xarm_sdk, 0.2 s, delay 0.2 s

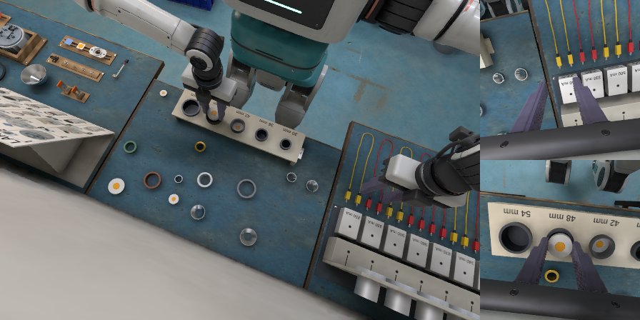R 313 -93 75, 0 0 -100, 0 100 0, 41. L 381 385 162, 1 0 -100, 1 100 0, 45. Base. Camera 600 97 720, -27 -8 -96, -41 91 4
right.set_servo_cartesian([313.1, -93.0, 74.7, 179.9, 0.0, 179.8])
right.set_gripper_position(270)
left.set_servo_cartesian([380.9, 384.6, 162.5, 179.8, 0.3, 179.5])
left.set_gripper_position(297)
base.move(0.0, 0.0, 0.0)

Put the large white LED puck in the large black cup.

right.set_servo_cartesian([313.1, -93.5, 63.5, 180.0, 0.0, 179.9])
right.set_gripper_position(231)
left.set_servo_cartesian([380.8, 384.6, 162.5, 179.8, 0.3, 179.5])
